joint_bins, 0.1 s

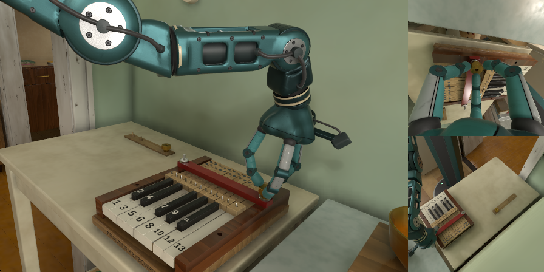R joints -22 52 42 6 -70 167, 600 214 95, -22 -13 -97, -80 -54 25, 23, tips 0 -21 151, 22 12 153, -12 7 148. Torso joints 746. Base. Camera 513 -300 358, -6 94 -33, 99 9 6

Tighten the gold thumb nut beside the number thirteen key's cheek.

128 128 129 128 128 128 63 128 128 128 128 128 128 125 130 129 128 128 128 128
